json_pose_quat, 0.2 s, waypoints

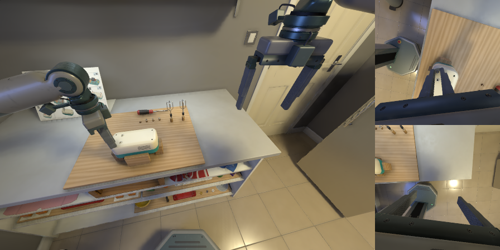R 451 -224 1194, 0 0 -100, 0 -100 0, 128. L 449 302 1012, 0 0 -100, 82 57 0, 17. Base. Camera 137 1 1406, 73 0 -69, 0 -100 0
{"right": {"position": [0.451, -0.224, 1.194], "rotation": [0.000, 1.000, -0.001, -0.001], "gripper": 0.128}, "left": {"position": [0.449, 0.302, 1.012], "rotation": [0.001, -0.464, -0.886, 0.000], "gripper": 0.017}, "base": [0.000, 0.000, 0.000]}

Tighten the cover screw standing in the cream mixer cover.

{"left": {"position": [0.449, 0.303, 1.012], "rotation": [0.001, -0.464, -0.886, 0.001], "gripper": 0.022}}
